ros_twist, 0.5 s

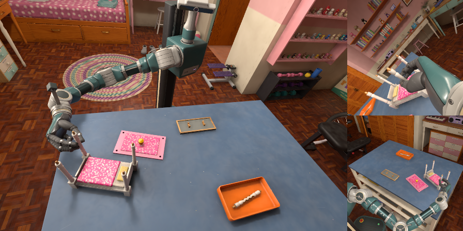R 343 -718 128, 89 45 -10, 45 -89 -2, 7, tips 15 34 124, 24 56 125, 7 57 125, -10 42 56, -22 42 51. Base. Camera 733 -696 611, -48 49 -72, 60 79 13

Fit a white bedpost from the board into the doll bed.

twist: {linear: {x: 0.001, y: 0.000, z: -0.007}, angular: {x: 0.00, y: 0.00, z: 0.00}}
gripper: {position: 0.000}
thumb: {thumb_x: 0.000, thumb_y: 0.000, thumb_z: 0.000}
index: {index_x: 0.000, index_y: 0.000, index_z: 0.000}
middle: {middle_x: 0.000, middle_y: 0.000, middle_z: 0.000}
ring: {ring_x: 0.000, ring_y: 0.000, ring_z: 0.000}
little: {little_x: 0.000, little_y: 0.000, little_z: 0.000}
cmd_vel: {linear: {x: 0.000, y: 0.000}, angular: {z: 0.000}}
